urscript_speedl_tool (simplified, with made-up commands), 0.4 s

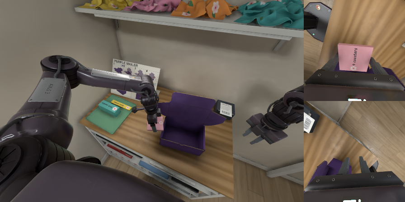R 456 507 226, 0 100 0, 31 0 -95, 30. L 17 585 358, 16 99 -1, 2 0 100, 95. Base. Camera 725, 0 74 67, 100 0 0

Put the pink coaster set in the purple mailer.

right: speedl(in_tool([0.001, 0.001, 0.000, 0.00, 0.00, 0.00]), a=5)
right: rq_move(185)
left: speedl(in_tool([-0.231, -0.052, 0.043, 0.04, 0.00, 0.35]), a=5)
left: rq_move(45)
set_base([0.000, 0.000, 0.000])
